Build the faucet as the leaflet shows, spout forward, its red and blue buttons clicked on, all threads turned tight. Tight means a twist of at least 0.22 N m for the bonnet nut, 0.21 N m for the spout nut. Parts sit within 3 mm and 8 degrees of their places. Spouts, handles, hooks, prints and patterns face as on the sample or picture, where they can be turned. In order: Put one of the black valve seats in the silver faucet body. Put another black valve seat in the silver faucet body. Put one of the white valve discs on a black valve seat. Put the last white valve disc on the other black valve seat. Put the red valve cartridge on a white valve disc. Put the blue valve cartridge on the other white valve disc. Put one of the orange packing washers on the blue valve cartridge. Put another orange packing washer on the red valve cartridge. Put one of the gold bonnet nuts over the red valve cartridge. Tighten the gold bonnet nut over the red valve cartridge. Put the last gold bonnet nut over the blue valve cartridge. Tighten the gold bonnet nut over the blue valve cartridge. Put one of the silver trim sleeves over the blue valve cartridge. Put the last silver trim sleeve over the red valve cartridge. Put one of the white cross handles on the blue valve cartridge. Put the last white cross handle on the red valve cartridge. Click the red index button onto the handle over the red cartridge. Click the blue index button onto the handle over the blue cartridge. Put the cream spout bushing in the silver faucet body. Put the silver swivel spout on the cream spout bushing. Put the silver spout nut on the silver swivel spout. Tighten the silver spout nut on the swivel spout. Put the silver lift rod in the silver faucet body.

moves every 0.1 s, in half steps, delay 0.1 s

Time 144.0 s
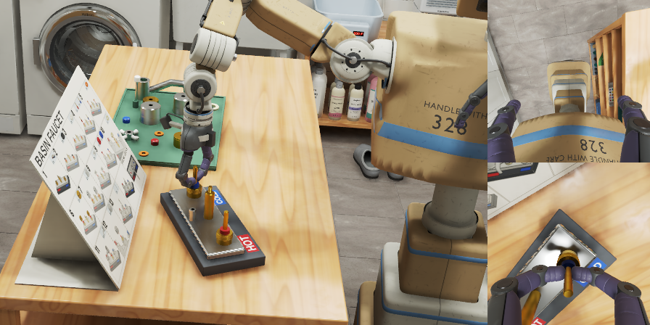C529 R493720620500600500549500587004t500489629i500510630e507628668 L633656581500600500401500511126t500575646i500426647e687591616

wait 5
R502498503500498500500
R504500502500496500500t500502499i500496498
R504500502500496500500t500499500i500501500
R502500503500494500500t500497500i500503500
Rt500495500i500505500
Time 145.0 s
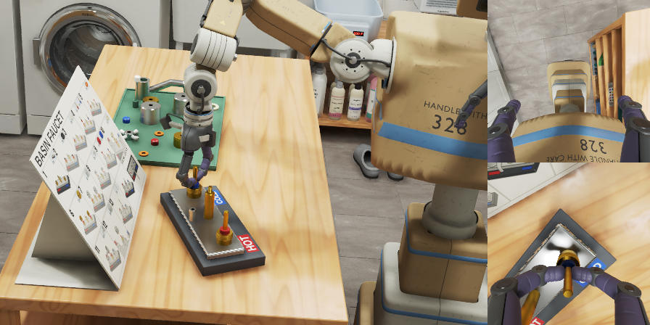C529 R493720620500600500546500589007t500487629i500511629e507627668 L633656581500600500401500511126t500575646i500426647e687591616

R504498502500496500500t500494501i500507501
Rt500494501i500508501
Rt500495502
R501498502t500498502i500502501
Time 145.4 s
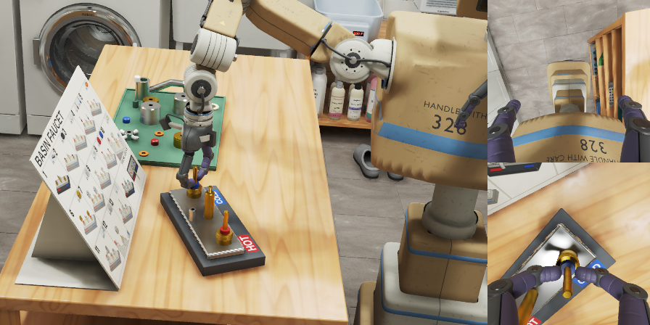C529 R493721620500600500544500590021t500481630i500518630e507627667 L633656581500600500401500511126t500575646i500426647e688591616

Rt500501500
R502494503t500496500i500504500
R504476502
R504452502t500496500
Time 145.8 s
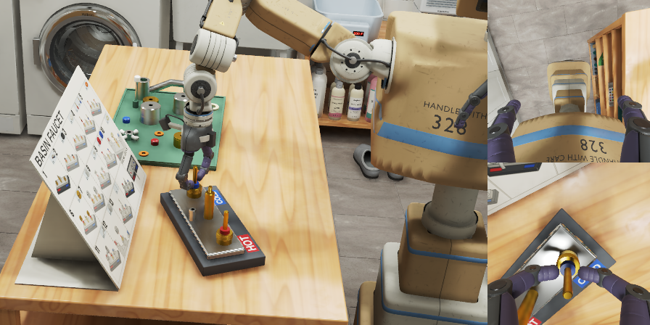C529 R493720620500600500544500590025t500479630i500520631e508627668 L632656581500600500401500511126t500575646i500426647e688591616

R502424506
R498410517e537440509
R486434548500502500500e541448527
R476472584500504500500e535474549
